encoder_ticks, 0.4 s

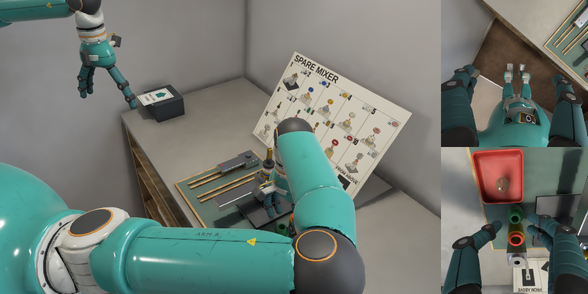R joints 108 112 -81 116 104 -83 -29, 412 -429 90, 0 0 -100, 55 84 0, 42, tips 0 -30 146, 12 29 147, -12 29 147. L joints 150 55 -84 96 -55 96 -15, 436 49 281, 0 0 -100, 0 -100 0, 126, tips 0 75 145, 12 -74 147, -12 -74 147. Torso joints 369. Base. Camera -107 -548 714, 69 37 -62, 45 -89 -3
3275,3323,1128,3366,3233,1107,1722,42,0,-30,146,12,29,147,-12,29,147,3754,2670,1087,3143,1422,3146,1877,126,0,75,145,12,-74,147,-12,-74,147,369,0,0,2048

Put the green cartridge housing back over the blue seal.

3271,3323,1126,3367,3231,1114,1723,42,0,-30,146,12,29,147,-12,29,147,3754,2670,1087,3143,1422,3146,1877,126,0,75,145,12,-74,147,-12,-74,147,369,0,0,2048
